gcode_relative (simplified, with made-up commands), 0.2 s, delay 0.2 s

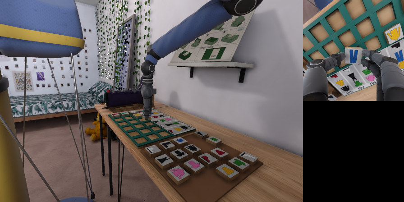R 493 -139 818, 1 0 -100, 70 72 0, 44, tips 0 -34 176, 15 33 178, -15 33 178. Camera -17 -719 1083, 66 71 -23, 74 -68 4

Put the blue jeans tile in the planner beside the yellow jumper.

G91 G1 X-6.6 Y45.6 Z-0.6 A0.0 B0.0 C7.5 S29.2
